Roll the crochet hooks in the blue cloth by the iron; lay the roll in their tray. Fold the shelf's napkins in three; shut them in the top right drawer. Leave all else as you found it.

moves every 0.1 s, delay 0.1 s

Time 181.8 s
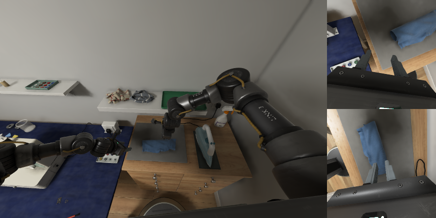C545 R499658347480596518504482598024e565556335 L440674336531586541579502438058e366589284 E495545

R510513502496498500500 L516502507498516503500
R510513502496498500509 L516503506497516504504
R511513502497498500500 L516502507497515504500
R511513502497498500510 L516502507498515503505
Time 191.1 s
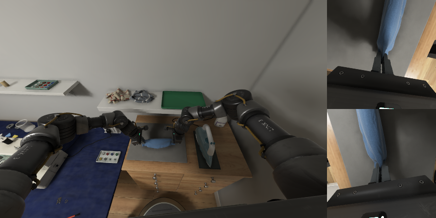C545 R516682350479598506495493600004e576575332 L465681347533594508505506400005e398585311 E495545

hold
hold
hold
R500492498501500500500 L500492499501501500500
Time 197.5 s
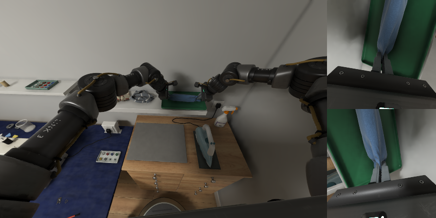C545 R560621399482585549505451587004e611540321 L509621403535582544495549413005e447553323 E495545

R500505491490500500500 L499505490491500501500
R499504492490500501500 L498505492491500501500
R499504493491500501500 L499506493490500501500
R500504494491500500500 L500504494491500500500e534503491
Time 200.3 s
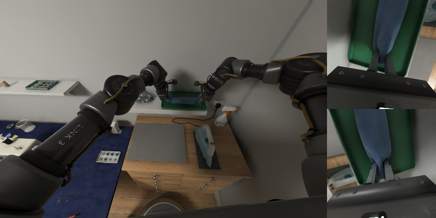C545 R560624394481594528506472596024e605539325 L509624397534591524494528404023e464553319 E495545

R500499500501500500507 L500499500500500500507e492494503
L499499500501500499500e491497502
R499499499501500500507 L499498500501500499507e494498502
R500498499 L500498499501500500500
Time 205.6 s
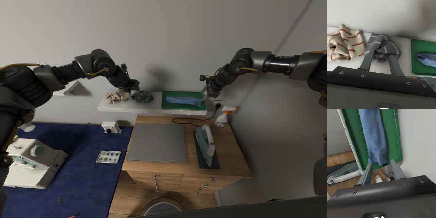C545 R563609390481589541506459591050e615531317 L454601395510577564599500485044e397544317 E495545

L495501513501499500500
L492504522502498500495
L490507528502497500500
L488511531502496500494
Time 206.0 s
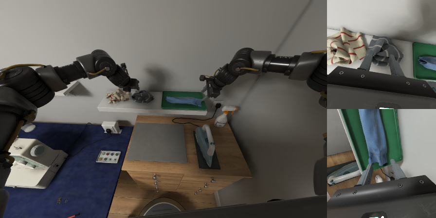C545 R563608390481589541506459591050e616531317 L452602402508576565599500487040e400545318 E495545

L489514532503496500500
L491518529503497500497
L494519526502497500500
L496522523502498500500
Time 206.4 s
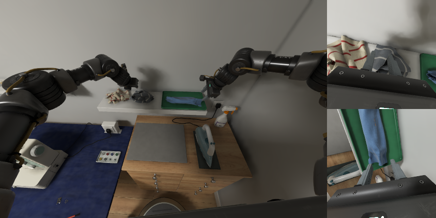C545 R563609390481589541506459591050e616531317 L447608414505574568600500492035e406551320 E495545

L497526521502499500500
L498526517
L500522512502500500500
L500516507
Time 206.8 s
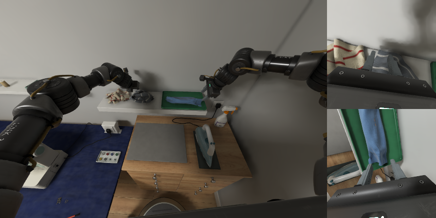C545 R563609390481589541506459591050e615531317 L446617422504573569600500494035e412556322 E495545

hold
hold
hold
hold
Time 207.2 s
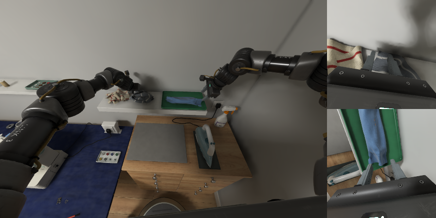C545 R563609390481589541506459591050e616531317 L446621424504572570600500494035e414559322 E495545

hold
hold
L499505501
L498509501
L498511501
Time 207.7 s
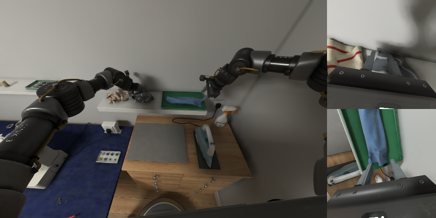C545 R563609390481589541506459591050e616531317 L446623424504572570600500494035e414560322 E495545

L499510502
L500507501
hold
hold
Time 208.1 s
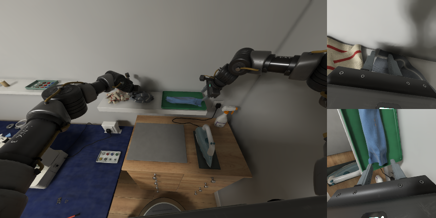C545 R563609390481589541506459591050e615531317 L446626425504571570600500494035e415562322 E495545

L500501500500500500494
hold
hold
L500501500499500500497
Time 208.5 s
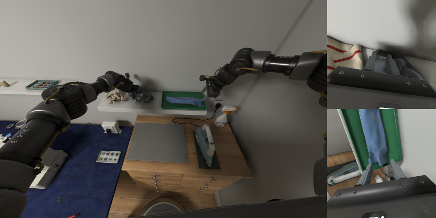C545 R563609390481589541506459591050e615531317 L446626425504571570600500494029e415562322 E495545

hold
hold
L500501500500500500500
L500501500500500500496
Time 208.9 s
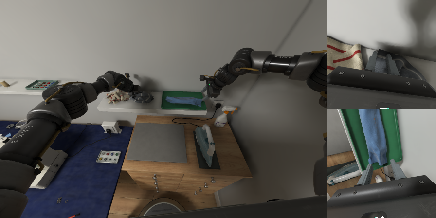C545 R563609390481589541506459591050e615531317 L446626425504572569600500494026e416562322 E495545

hold
hold
hold
L500501500500500500494
hold
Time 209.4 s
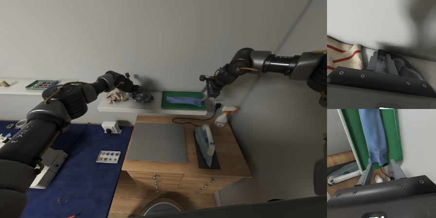C545 R563609390481589541506459591050e615531317 L446626425505572570600500494016e415562322 E495545

L500501500
hold
L501501500500500500494
hold
hold
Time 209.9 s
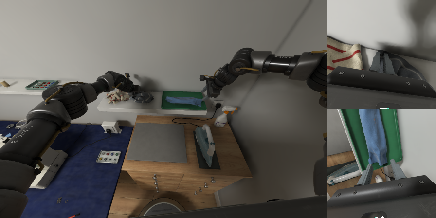C545 R563609390481589541506459591050e615531317 L446626425505571570600500494010e415562322 E495545

hold
L500501500499500500497
L501501500
hold
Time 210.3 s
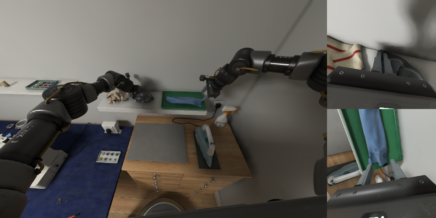C545 R563608390481589541506459591050e616531317 L446626425505572569600500494005e416562322 E495545

hold
L500501500500500500497
hold
hold
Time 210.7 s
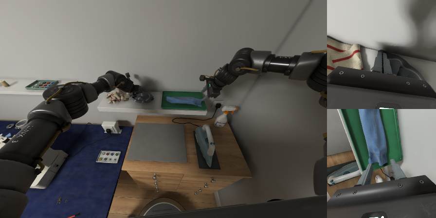C545 R563608390481589541506459591050e615531317 L447626425505572570600500494002e416562322 E495545

hold
hold
L500501500500500500504
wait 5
R496497498499500500500 L501493498
R493493495498500501500 L501483496501501500500
R489490491497499502500 L501472494502502500500
R486489489497499503500 L501467491502502500500
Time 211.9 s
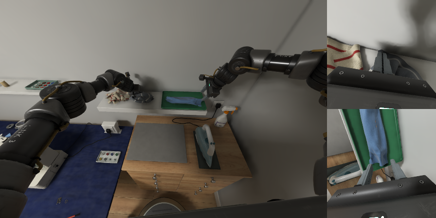C545 R561607388480590540506461592050e615529317 L447622423505571570600500493002e412558321 E495545

R484491487496499503500 L503464489502502500500
R484494488496499503500 L503464489502502500500
R484497489497498504500 L504464489502503500500
R484499490497498504503 L505464488501503500500
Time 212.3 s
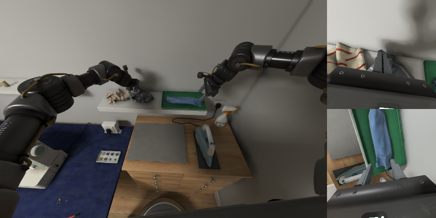C545 R555604384477591535506465594050e614528317 L448609420507569572600500490002e406552321 E495545

R484500489497499505500 L506465487501503500500
R483500489497499505500 L507464486502503499500
R483500489497498505500 L506464485502503499500
R482500488497498505500e498500501 L506464484502503500500
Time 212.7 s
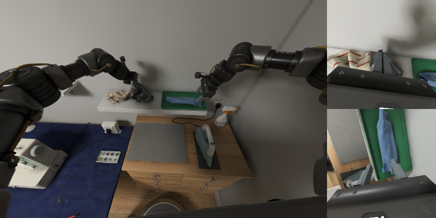C545 R548604379469590530506470595053e614529318 L451592414511567574599500486002e400542317 E495545

R483500488497499505500 L506466484502503500500
R484499489497499505500 L506467483502504500500
R485500489497498505503 L506468482502504500500
R485501488497498505504 L505468481501504499500
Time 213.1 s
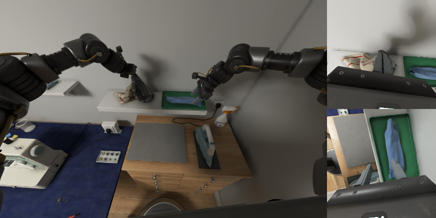C545 R541603375463589526506474596053e614529318 L453579408514565575598500481002e397536315 E495545

R485503487497499506500 L506466479501504499500e492477491
R485504487497499506500 L505464478501504500500
R485506487497499506500 L504464476501504500500
R485507487497499506500 L504466475500504500500
